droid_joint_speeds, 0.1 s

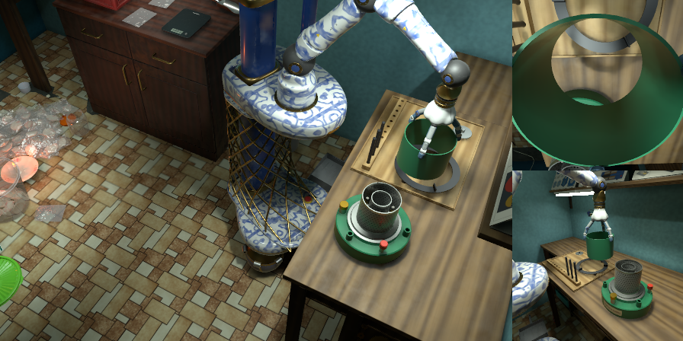R joints -35 30 -28 89 15 65 13, 537 130 267, 0 1 -100, 99 -16 0, 142, tips 0 -86 143, 74 42 144, -74 42 145. Torso joints 587. Base. Camera 1014 -939 1340, -51 40 -76, 62 78 0

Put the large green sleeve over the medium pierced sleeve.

[0.43, -0.15, -0.08, -0.22, -0.07, 0.36, -0.42, 0.01, 0.000, 0.000, 0.000, 0.000, 0.000, 0.000, 0.000, 0.000, 0.000, 0.000, 0.000, 0.000, 0.00]
